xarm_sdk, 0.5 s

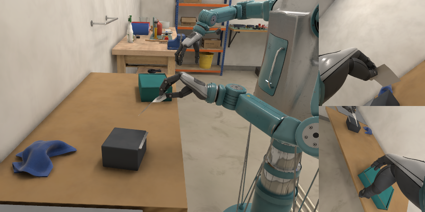R 415 -274 1043, 1 0 -100, 82 57 0, 83, tips 15 -2 124, 21 96 126, 4 96 126. L 496 156 1035, 87 0 -50, -50 0 -87, 0, tips 15 -41 123, 21 -51 125, 4 -54 124. Base. Camera 439 944 1331, 8 -91 -40, -99 -10 2
right.set_servo_cartesian([415.5, -273.5, 1043.2, 179.9, 0.4, 124.9])
right.set_gripper_position(736)
right.move_thumb(14.8, -2.3, 124.2)
right.move_index(21.0, 96.0, 125.5)
right.move_middle(3.6, 95.6, 125.5)
left.set_servo_cartesian([495.9, 156.4, 1034.9, -120.0, -0.1, -89.7])
left.set_gripper_position(0)
left.move_thumb(15.1, -40.6, 123.3)
left.move_index(21.1, -50.7, 125.3)
left.move_middle(4.1, -53.7, 124.3)
base.move(0.0, 0.0, 0.0)

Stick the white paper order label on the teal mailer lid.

right.set_servo_cartesian([415.7, -274.4, 1042.8, 179.8, 0.3, 124.9])
right.set_gripper_position(737)
right.move_thumb(14.9, -1.5, 124.3)
right.move_index(21.0, 95.3, 125.5)
right.move_middle(3.7, 95.4, 125.5)
left.set_servo_cartesian([496.2, 155.4, 1035.0, -120.0, -0.1, -89.6])
left.move_thumb(16.1, -46.4, 121.4)
left.move_index(20.5, -45.7, 123.4)
left.move_middle(3.9, -51.4, 123.3)
base.move(5.7, -151.5, 4.1)
